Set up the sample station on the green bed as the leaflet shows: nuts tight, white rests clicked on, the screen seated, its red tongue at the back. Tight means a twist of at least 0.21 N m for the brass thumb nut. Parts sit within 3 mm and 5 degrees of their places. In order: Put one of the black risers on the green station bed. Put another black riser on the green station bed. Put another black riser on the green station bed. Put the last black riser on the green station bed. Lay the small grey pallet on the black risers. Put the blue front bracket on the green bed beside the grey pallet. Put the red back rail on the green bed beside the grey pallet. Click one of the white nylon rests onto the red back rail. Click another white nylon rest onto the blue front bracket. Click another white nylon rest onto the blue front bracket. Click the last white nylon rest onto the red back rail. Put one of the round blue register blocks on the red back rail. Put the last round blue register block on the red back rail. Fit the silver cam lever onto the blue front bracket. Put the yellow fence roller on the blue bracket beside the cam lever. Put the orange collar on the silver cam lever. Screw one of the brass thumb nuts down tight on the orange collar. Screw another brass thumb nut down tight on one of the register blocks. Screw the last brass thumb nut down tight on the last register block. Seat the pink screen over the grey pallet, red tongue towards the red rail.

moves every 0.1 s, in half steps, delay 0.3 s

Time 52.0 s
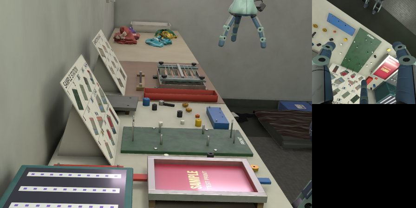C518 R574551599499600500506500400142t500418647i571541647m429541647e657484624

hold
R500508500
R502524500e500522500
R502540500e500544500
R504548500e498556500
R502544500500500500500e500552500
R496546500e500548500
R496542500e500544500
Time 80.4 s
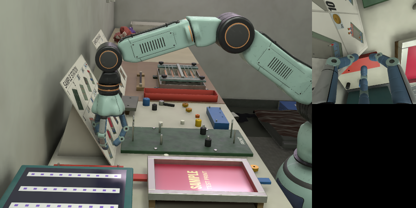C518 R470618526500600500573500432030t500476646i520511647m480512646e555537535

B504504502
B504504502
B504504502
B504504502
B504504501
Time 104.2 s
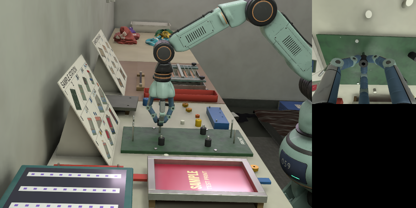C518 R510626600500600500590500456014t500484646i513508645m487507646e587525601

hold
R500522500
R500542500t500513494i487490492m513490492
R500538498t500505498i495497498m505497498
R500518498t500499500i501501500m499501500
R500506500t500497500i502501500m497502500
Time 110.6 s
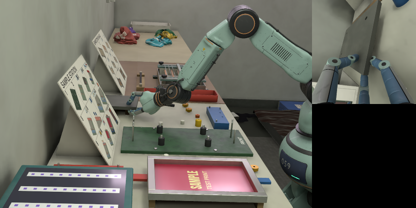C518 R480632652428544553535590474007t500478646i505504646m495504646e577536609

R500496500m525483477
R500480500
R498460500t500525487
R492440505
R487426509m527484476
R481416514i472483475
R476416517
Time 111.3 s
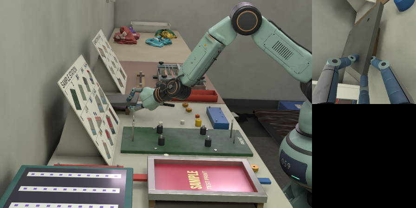C518 R480627652428544553535590474006t500479646i505504646m495504645e579534609

R468420522m527484476
R466426524
R477436515
R496448504502500502500
R515454506
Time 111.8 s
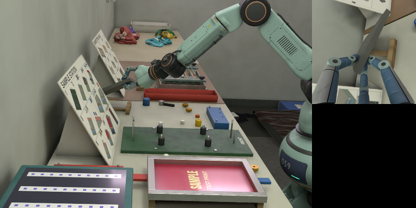C518 R474607656428544553536590474006t500479646i505503645m495503645e586526610

R533460510505500506500
R564470511505500508500
R589480504505498508500
R597486484505498508500
R592492462507500507500
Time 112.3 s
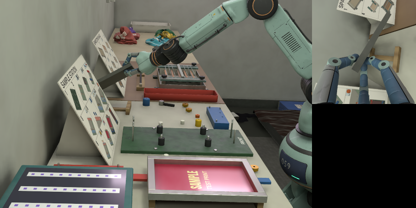C518 R477593660427543554535590475006t500478647i504503645m495503645e592520610

R582496441507500507500
R575496428505498508500
R566496420505498508500
R561498415505498508500
R555500412505500506500
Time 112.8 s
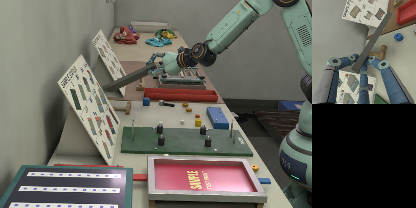C518 R501591650424536554530593479006t500478647i504503645m495502645e609509606

R553502410505500506500
R551502410505498506500
R550502406505498508500
R548500406505500508500
R546502407505500506500
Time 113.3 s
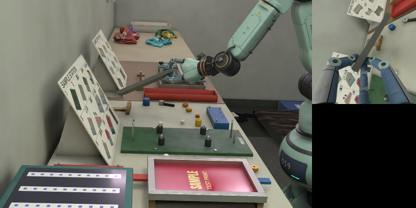C518 R517591627422531554526595482006t500478647i504503645m495502645e619504600

R548504406505498506500
R548504408505498506500
R550506408505498508500
R552508408505498508500
R555512410505498508500
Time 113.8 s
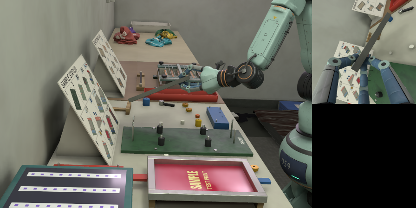C518 R530591602420526554522597485006t500478647i504504645m495502645e623503594

R555516418505500508500
R544530439505500506500
R528540463
R514538484
R506528495
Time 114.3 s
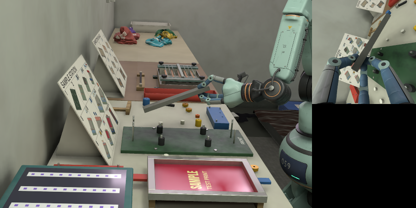C518 R544595579418521554517598488006t500478647i504504645m495502645e621507583

R500516500
hold
hold
hold
hold
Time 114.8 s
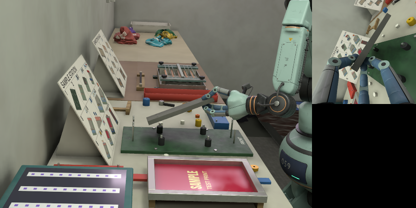C518 R547602576418520554517598489006t500478647i504504645m495502645e617511575

R504506498504502502500
R506514495506504501500
R503518494506506501500
R504516496504506502500
R502510500
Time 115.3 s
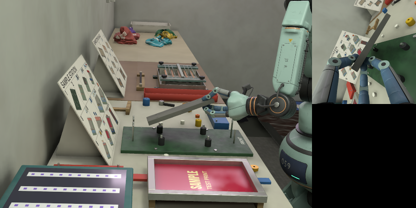C518 R547603576419520555517598490006t500478647i504503645m495502645e616512574

R502504500502500502500
R504506498
R506510495
R506514495
R506514497
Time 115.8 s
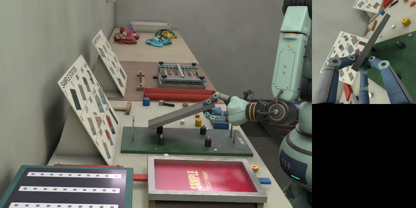C518 R548607575421519558518598491006t500478647i504504645m495502645e614515570

R508516497
R508516495
R506514495
R504512498500500500500
R502506500
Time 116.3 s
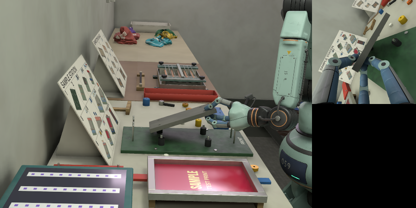C518 R550611574420519558517598492006t500478647i504503645m495502645e612518566

hold
hold
R502504500t500522489i476485480m524487481
R504508498t500520490i479487483m521488484
R504510498t500518491i480488485m519489486
R504510498t500517492i482489486m518490487
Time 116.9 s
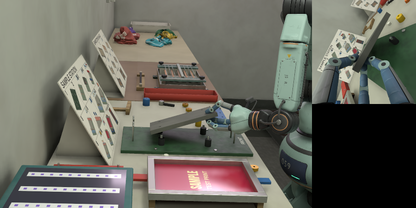C518 R550613573421520557518598491006t500478647i504503645m495502645e612519564

R506510497t500516493i483489488m517491488
R506510497500500500500t500515493i483490488m516491489
R506510495498500496500i484490488
R506512495495502492500t500514494i484490489m515491490
R508516495491502491500
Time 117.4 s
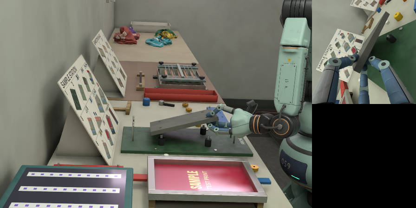C518 R551616573420519557518598491006t500478646i505503646m495503645e611521562

R509520493491500491500t500513494
R508520495491500491500i485490489m515491489
R508520495491502489500
R508518495491502491500
R506518495491500491500
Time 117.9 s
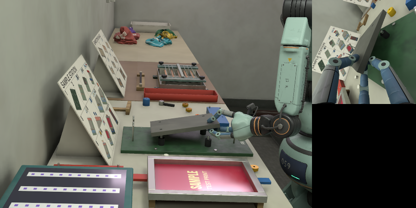C518 R553620572422527557523596486007t500479646i505504646m494504646e611521562

R506518495491500491500m515490489
R506514497491500491500t500511495
R504512498493500493500
R504512498495500494500
R502508498496502496500
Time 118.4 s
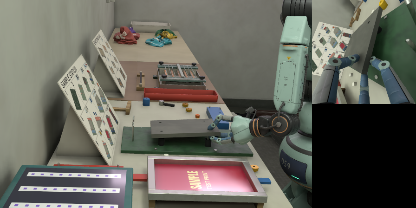C518 R554627571426539555532592478007t500480646i505505646m494505646e611521563

R502502498498500496500
hold
hold
hold
R500500500500500500500
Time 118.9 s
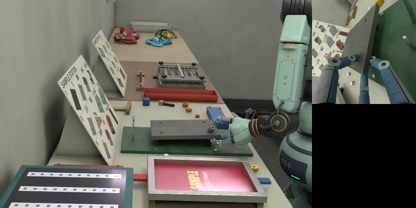C518 R554628571427543553535590475008t500479645i505505646m494505646e611520564

hold
R500500498500500500500
hold
R500500500500500500500
hold
Rt500511496i484489488
Ri485489488m514490489
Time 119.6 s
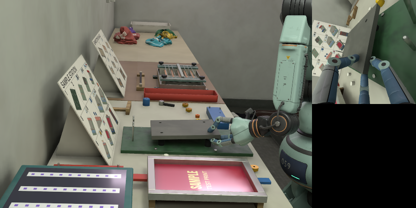C518 R554628571427542554534591475008t500479645i505505647m494505646e611520563

Rt500508497i490492492m509493493
Rt500502499i498498498m502498498
Rt500499500i503501500m497501500
Rt500497500i505501500m495501500
Rt500495500i508503500m492503500
Rt500488501i520509500m481509500
Rt500488501i521510500m480510500
Rt500496501i518508499m483508499
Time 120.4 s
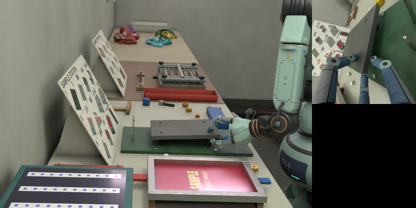C518 R554628571427542554534591476013t500476645i508506646m492506646e611520563

R502500500t500499501i515506499m486506499
R508504495498500498500t500504500i510503499
R517508490498500496500i506501499m499500500
R524504483i498498500m505497501
R528500479i492497501m507497501
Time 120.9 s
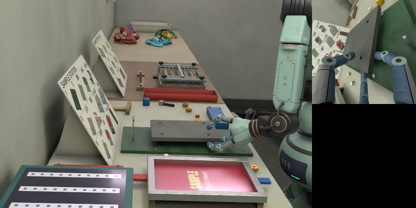C518 R554629571427542553534591475055t500467647i532519646m469518646e611520563

R526496481i491496501m506498501
R522494484m504499500
R515496490m502499500
hold
R500500500
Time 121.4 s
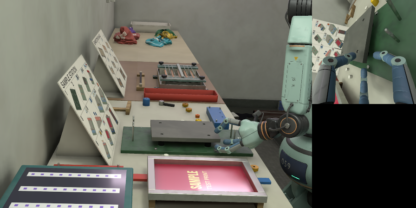C518 R561629566427544553535590474047t500470646i528516646m473516647e614520561

hold
R500494500t500492500i507504500m493504500
R500470500500502500500t500481500i517510500m483510500
R499450506498512498500t500476500i522513500m478512500
R498452520496544496500i517510500m483510500
R497466532491574493500
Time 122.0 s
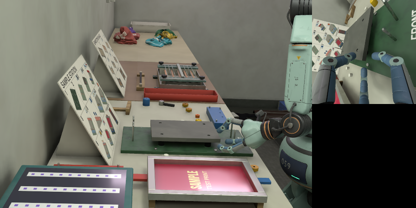C518 R562628565427544553535590474046t500468646i527515646m473516647e615519561

R498480536489586491500
R498486540487590493500
R499490542487590495500t500499500
R499492542486590498500
R499492544486590501500
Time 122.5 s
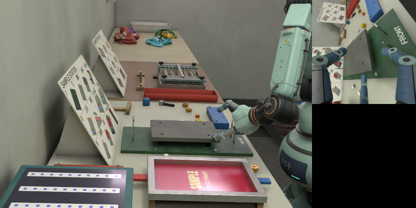C518 R563618572461551577523586455095t500445646i548528646m452528647e614516568

R499494548486588503500
R499494548487588505500
R499496548489588507500
R501496550491590509500
R503496550491588511500
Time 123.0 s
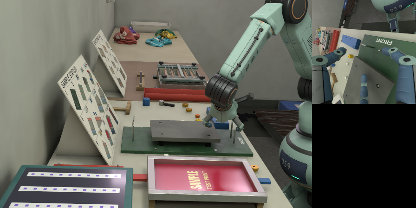C518 R565616584528562573477578442096t500444647i548528646m452528647e601520576

R503496550493588513500
R506498552496588515500
R505498550498588514500
R507498549500588516500
R507500549504588516500
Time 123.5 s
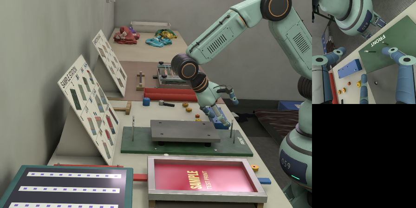C518 R566615596565572524432569475096t500444647i548528646m452528647e595519593

R509500549505588513500
R511500547507588513500
R511500547511588511500
R511500545513586509500
R509502545513586509500
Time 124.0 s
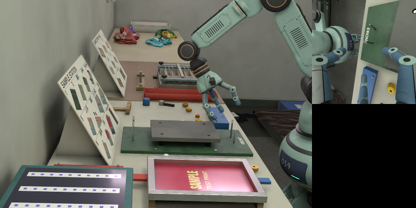C518 R568615608552581473428558538096t500444647i548528646m452528647e603512609

R511502545515588506500
R511502543517588504500
R510504541518588500500
R510506541518588498500
R509506543516588496500
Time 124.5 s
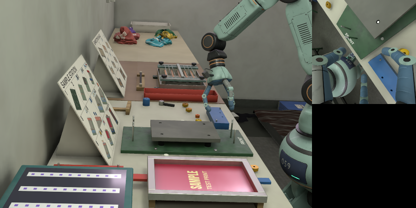C518 R569616620512588455479547586096t500444647i548528646m452528647e618504613

R508506541515586492500
R508508541515588490500
R506512540513588489500
R506514540511588487500
R504516540509586487500
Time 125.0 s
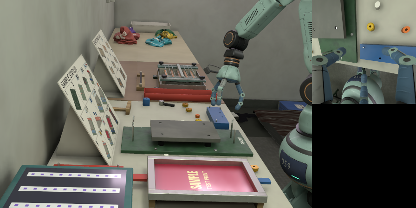C518 R571617632482594472553533578096t500444647i548528646m452528647e630500607

R504522536507574487500
R503528528505560489500
R502528516503534494500
R503524506
R502514500500502498500
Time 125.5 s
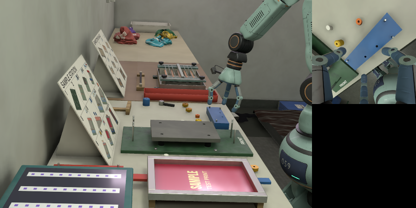C518 R573622644480598496596520517096t500444647i548528646m452528647e632500606

hold
hold
hold
hold
R498510504
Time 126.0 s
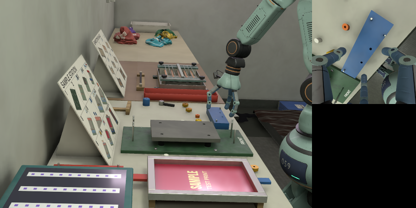C518 R573627646483599499599517502096t500444647i548528646m452528647e628501608

R497520506500498502500
R496532504
R500538502500500500500t500505500i495497500m504497500
R500530500
R500518500
R500508500t500503500i495497500m504498500
